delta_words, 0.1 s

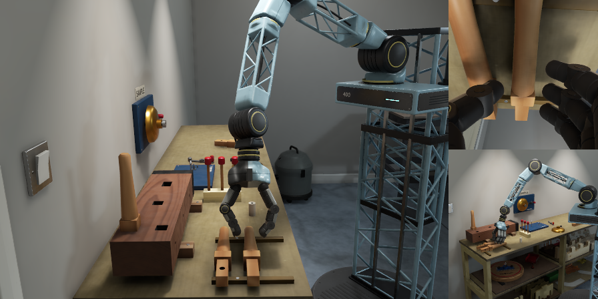R 56 468 970, -1 93 -37, 100 0 -3, 47, tips 0 -36 176, 30 34 178, 0 34 178, -30 34 178. Camera 1411, -1 25 97, 100 2 0

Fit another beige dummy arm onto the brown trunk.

R down 26 near 6t500500500i500500500m500500500r500500500
